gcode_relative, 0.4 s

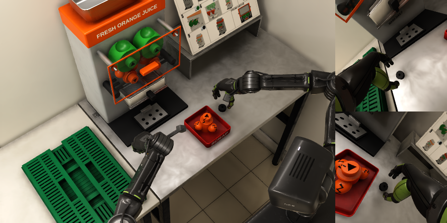R 561 -258 65, 0 0 -100, 100 0 0, 55, tips 15 12 124, 24 82 125, 6 82 125, -10 40 66, -22 39 60. L 555 130 76, 0 0 -100, -100 -1 0, 54, tips 15 -12 124, 24 -81 125, 6 -81 125, -10 -41 66, -22 -39 59. Base. Camera -80 509 1305, 48 -36 -80, -62 -78 -2

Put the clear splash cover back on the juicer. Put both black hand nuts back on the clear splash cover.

T1 G91 G1 X0.0 Y0.0 Z0.0 A0.0 B0.0 C0.0 S55.1
T2 G91 G1 X-0.3 Y0.4 Z-10.0 A0.1 B0.3 C-0.1 S55.0
